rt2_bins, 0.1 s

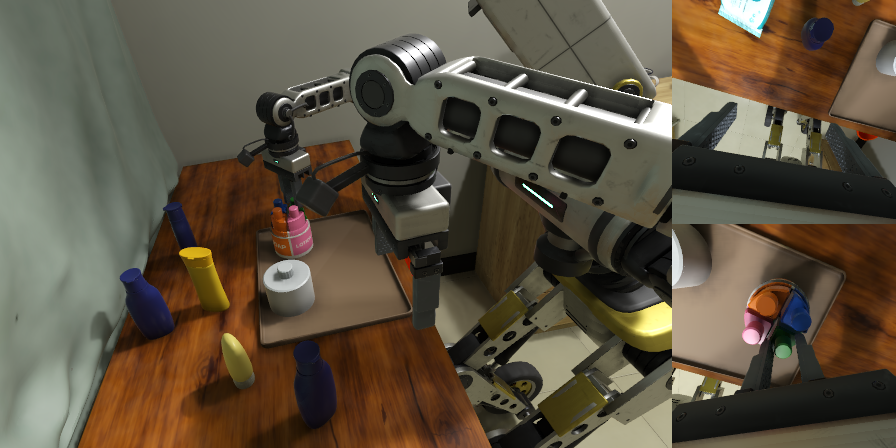R 472 -326 123, 0 0 -100, 51 -86 0, 28. L 393 154 282, 0 0 -100, 0 -100 0, 110. Base. Camera 505 464 585, -12 -81 -57, -97 22 -11

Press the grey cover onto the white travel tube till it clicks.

0 129 129 135 128 128 128 134 128 128 128 128 128 128 0 128 128 128
